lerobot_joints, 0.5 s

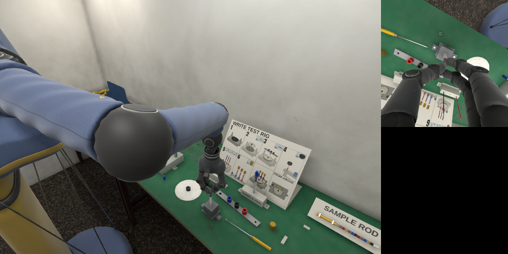R joints 90 74 -112 107 -69 -6 2, 604 -567 953, 0 0 -100, -50 87 0, 0, tips 0 -9 176, 15 13 178, -15 5 176. Torso joints 879. Base. Camera 183 -1046 1653, 48 70 -52, 80 -59 -5
{"j1.pos": 90.2, "j2.pos": 73.7, "j3.pos": -112.0, "j4.pos": 107.2, "j5.pos": -69.3, "j6.pos": -6.5, "j7.pos": 2.2, "grip.pos": 0, "thumb_x.pos": 0.0, "thumb_y.pos": -8.9, "thumb_z.pos": 176.0, "index_x.pos": 15.2, "index_y.pos": 12.6, "index_z.pos": 178.0, "middle_x.pos": -15.2, "middle_y.pos": 4.8, "middle_z.pos": 175.7, "t1.pos": 878.6, "forward.pos": 0.0, "left.pos": 0.0, "turn_left.pos": 0.0}

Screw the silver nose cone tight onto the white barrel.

{"j1.pos": 87.1, "j2.pos": 74.4, "j3.pos": -108.5, "j4.pos": 106.6, "j5.pos": -70.0, "j6.pos": -7.1, "j7.pos": 55.1, "grip.pos": 0, "thumb_x.pos": 0.0, "thumb_y.pos": -1.2, "thumb_z.pos": 172.6, "index_x.pos": 15.2, "index_y.pos": 3.0, "index_z.pos": 174.3, "middle_x.pos": -15.2, "middle_y.pos": 3.2, "middle_z.pos": 175.1, "t1.pos": 880.3, "forward.pos": 0.0, "left.pos": 0.0, "turn_left.pos": 0.0}
